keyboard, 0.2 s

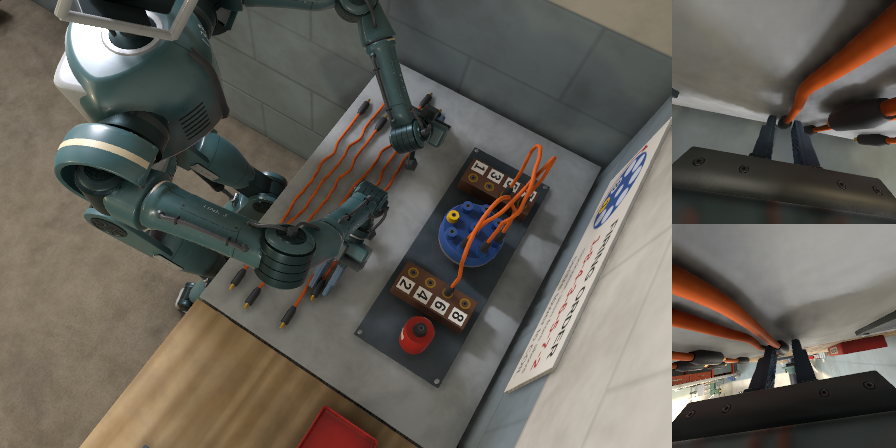R 1 1123 385, -46 58 -67, 83 1 -55, 22. L 272 1123 816, 44 59 68, -84 -1 55, 22. Base. Camera 1139, 3 90 42, 100 -3 0

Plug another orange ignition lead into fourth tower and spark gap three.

R> a1 f1 s2 L> d1 f1 w1
